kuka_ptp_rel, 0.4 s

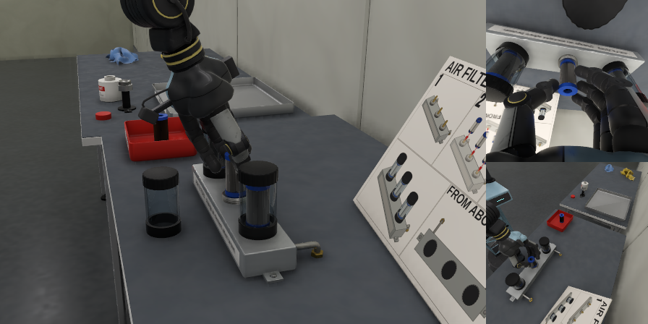R joints 37 31 39 123 -40 13 -78, 696 -2 117, 38 14 -91, -35 94 0, 32, tips 0 -27 176, 30 22 177, 0 28 178, -30 21 178. Torso joints 513. Camera 655 -829 425, 6 93 -36, 100 -7 0

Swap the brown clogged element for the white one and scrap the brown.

GRIP(41.5)
SET_thumb({thumb_x 0.0, thumb_y -9.1, thumb_z 0.7})
SET_index({index_x 0.0, index_y 8.1, index_z 0.0})
SET_middle({middle_x 0.0, middle_y 8.5, middle_z 0.1})
SET_ring({ring_x 0.0, ring_y 7.8, ring_z 0.0})
